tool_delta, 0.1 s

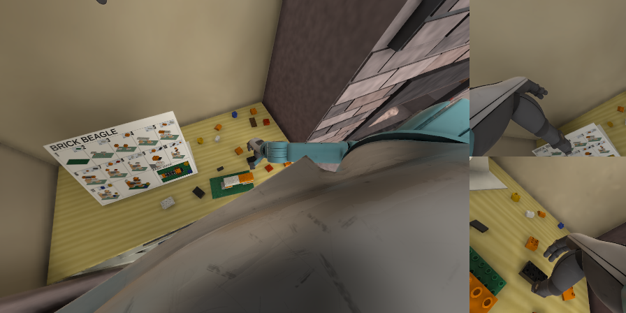R 90 640 346, 0 100 0, -33 0 94, 57, tips 15 11 125, 24 82 125, 6 82 126. L -235 93 375, 0 100 0, 53 0 -85, 96, tips 15 12 123, 21 -106 124, 4 -106 125. Base. Camera 1416, 0 88 47, 100 0 0

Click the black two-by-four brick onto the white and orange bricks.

R499500509500500500491t501505500i500495500m500495500
